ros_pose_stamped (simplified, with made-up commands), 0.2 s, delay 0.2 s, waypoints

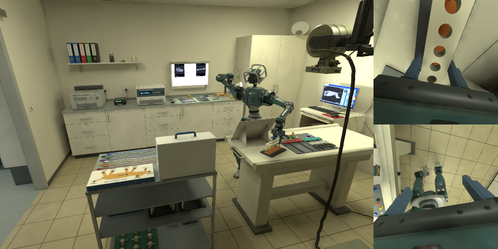R 319 -149 429, 0 0 -100, 0 -100 0, 110. L 472 576 97, 0 0 -100, -6 -100 0, 52. Base. Camera 2153 1372 876, -58 -74 -34, -79 62 -1
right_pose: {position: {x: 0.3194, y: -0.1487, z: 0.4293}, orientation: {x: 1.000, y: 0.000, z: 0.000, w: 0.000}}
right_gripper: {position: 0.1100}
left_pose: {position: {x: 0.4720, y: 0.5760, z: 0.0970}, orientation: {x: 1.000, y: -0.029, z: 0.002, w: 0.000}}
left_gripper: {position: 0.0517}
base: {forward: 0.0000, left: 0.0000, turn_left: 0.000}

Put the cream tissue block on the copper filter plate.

right_pose: {position: {x: 0.3193, y: -0.1489, z: 0.4299}, orientation: {x: 1.000, y: 0.000, z: 0.000, w: 0.000}}
left_pose: {position: {x: 0.4720, y: 0.5760, z: 0.0570}, orientation: {x: 0.999, y: -0.032, z: 0.005, w: 0.000}}
left_gripper: {position: 0.0418}
base: {forward: 0.0001, left: 0.0002, turn_left: -0.001}
